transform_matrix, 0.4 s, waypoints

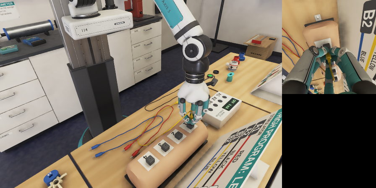R 714 123 145, 13 -7 -99, 56 -82 14, 9, tips 0 -16 149, 11 -3 147, 7 9 148, -6 8 147, -13 -3 148. Base. Camera 1012 -244 581, -71 40 -58, 52 85 -6
matrix: 0.819 0.557 0.135 0.714 0.569 -0.819 -0.074 0.123 0.069 0.137 -0.988 0.145; gripper: 0.009; thumb: 0.000 -0.016 0.149; index: 0.011 -0.003 0.147; middle: 0.007 0.009 0.148; ring: -0.006 0.008 0.147; little: -0.013 -0.003 0.148
base: 0.000 0.000 0.000

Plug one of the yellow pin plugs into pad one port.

matrix: 0.819 0.557 0.136 0.714 0.568 -0.821 -0.061 0.123 0.077 0.128 -0.989 0.141; gripper: 0.000; thumb: 0.000 -0.012 0.147; index: 0.004 -0.002 0.143; middle: 0.003 0.005 0.145; ring: -0.001 0.001 0.142; little: -0.005 -0.003 0.144
